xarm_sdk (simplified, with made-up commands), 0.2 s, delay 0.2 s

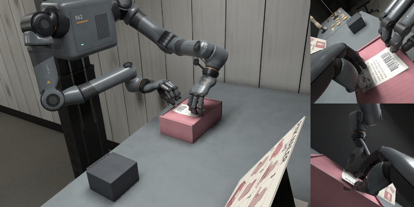R 487 74 114, 77 2 -64, 64 1 77, 23, tips 17 27 124, 25 67 125, 6 66 124, -14 67 121. L 594 78 98, -8 -1 -100, -3 100 -1, 24, tips 17 -27 124, 25 -67 125, 6 -68 125, -14 -67 121. Base. Camera 1158 -808 627, -60 68 -43, 77 63 -8
right.set_servo_cartesian([486.8, 74.1, 113.8, 130.0, -0.4, 91.1])
right.set_gripper_position(207)
right.move_thumb(17.0, 26.7, 123.7)
right.move_index(25.3, 66.7, 124.7)
right.move_middle(5.6, 66.5, 124.3)
right.move_ring(-14.4, 66.7, 120.6)
left.set_servo_cartesian([594.1, 77.5, 97.5, -179.5, -4.6, -178.1])
left.set_gripper_position(213)
left.move_thumb(17.0, -26.6, 123.7)
left.move_index(25.3, -66.7, 124.5)
left.move_middle(5.6, -67.6, 124.8)
left.move_ring(-14.4, -67.1, 121.0)
base.move(0.0, 0.0, 0.0)

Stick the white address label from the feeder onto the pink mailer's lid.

right.set_servo_cartesian([486.6, 73.4, 112.7, 130.2, -0.4, 91.1])
right.set_gripper_position(220)
right.move_thumb(16.8, 26.4, 123.9)
right.move_index(25.3, 67.7, 124.7)
right.move_middle(5.6, 68.5, 124.3)
right.move_ring(-14.3, 68.7, 120.6)
left.set_servo_cartesian([593.5, 77.8, 84.9, -180.4, -5.8, -178.1])
left.set_gripper_position(285)
left.move_thumb(16.9, -26.3, 123.7)
left.move_index(25.0, -66.9, 124.5)
left.move_middle(5.6, -82.6, 129.8)
left.move_ring(-14.4, -66.9, 120.9)
